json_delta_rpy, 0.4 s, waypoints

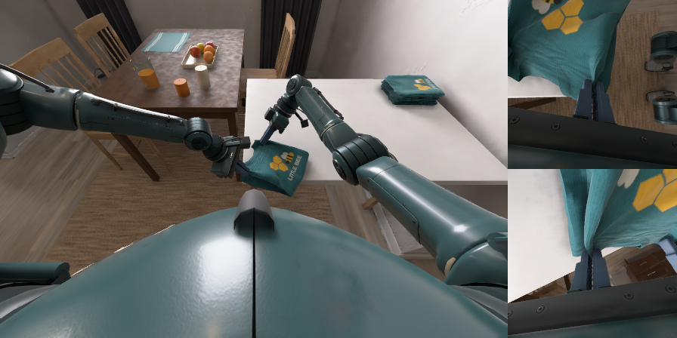R 571 -37 820, -22 48 -85, -96 4 27, 4. L 428 30 820, 10 -49 -87, -94 23 -24, 4. Base. Head 0 54. Camera 102 0 1288, 58 0 -81, 0 -100 0

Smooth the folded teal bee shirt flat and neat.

{"right": {"position": {"x": 0.9, "y": 0.6, "z": -6.0}, "rotation": {"roll": -0.1, "pitch": -0.1, "yaw": 0.1}}, "left": {"position": {"x": 0.1, "y": 0.9, "z": -4.6}}}
